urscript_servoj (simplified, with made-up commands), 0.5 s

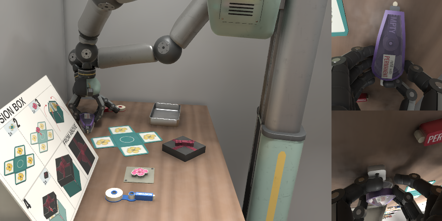R joints 29 -11 18 58 6 -106 140, 532 -142 7, -33 38 -87, -87 -47 12, 15, tips 0 -14 122, 23 103 129, 0 18 131, -23 103 129. L joints 76 -17 -122 47 -61 8 3, 525 -96 33, 0 0 -100, 92 40 0, 48, tips 0 36 144, 23 -26 146, 0 -30 146, -23 -25 146. Torso joints 851. Base. Camera 85 1010 504, 13 -93 -35, -99 -16 6
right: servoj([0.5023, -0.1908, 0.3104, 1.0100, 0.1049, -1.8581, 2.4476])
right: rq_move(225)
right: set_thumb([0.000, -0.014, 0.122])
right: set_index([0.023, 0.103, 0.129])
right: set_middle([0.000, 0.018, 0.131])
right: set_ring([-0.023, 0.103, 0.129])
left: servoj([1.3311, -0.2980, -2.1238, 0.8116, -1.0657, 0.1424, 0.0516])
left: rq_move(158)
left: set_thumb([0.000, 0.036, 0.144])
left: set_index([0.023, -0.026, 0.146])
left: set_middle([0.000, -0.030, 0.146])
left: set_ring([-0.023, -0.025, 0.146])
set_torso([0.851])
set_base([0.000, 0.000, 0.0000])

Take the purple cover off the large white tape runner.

right: servoj([0.4791, -0.1870, 0.3057, 1.0386, 0.1167, -1.8971, 2.4517])
right: rq_move(177)
right: set_thumb([0.000, -0.037, 0.138])
right: set_index([0.023, 0.102, 0.129])
right: set_middle([0.000, 0.019, 0.131])
right: set_ring([-0.023, 0.102, 0.129])
left: servoj([1.3785, -0.2752, -2.0859, 0.8738, -1.1002, 0.1384, 0.0724])
left: rq_move(188)
left: set_thumb([0.000, 0.009, 0.137])
left: set_index([0.023, -0.012, 0.142])
left: set_middle([0.000, -0.015, 0.143])
left: set_ring([-0.023, -0.012, 0.142])
set_torso([0.849])
set_base([0.000, 0.000, 0.0002])
